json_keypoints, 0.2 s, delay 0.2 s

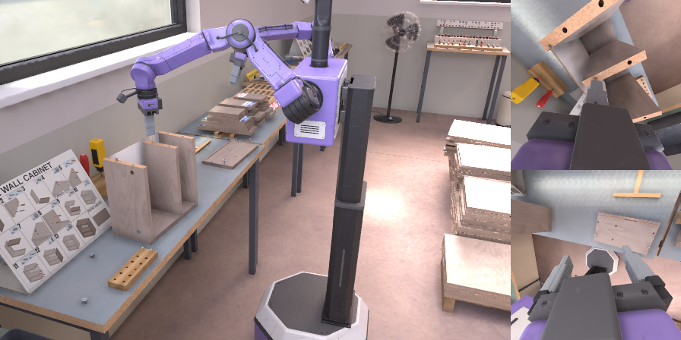R 463 -274 1172, 20 37 -91, 23 -92 -32, 94. L 577 315 1123, 0 0 -100, -66 75 0, 0. Base. Camera -160 1642 1663, 24 -88 -42, -96 -27 1
{"right": {"points": [439.1, -317.9, 1280.7, 450.3, -221.6, 1189.9, 476.4, -326.4, 1153.5]}, "left": {"points": [577.0, 315.4, 1242.9, 570.5, 322.9, 1122.9, 583.7, 307.9, 1122.9]}, "base": [0.0, 0.0, 0.000]}

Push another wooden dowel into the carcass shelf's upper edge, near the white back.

{"right": {"points": [438.9, -317.8, 1280.9, 450.1, -221.4, 1190.1, 476.1, -326.2, 1153.6]}, "left": {"points": [576.7, 315.1, 1236.0, 570.0, 322.8, 1116.0, 583.4, 307.6, 1116.0]}}
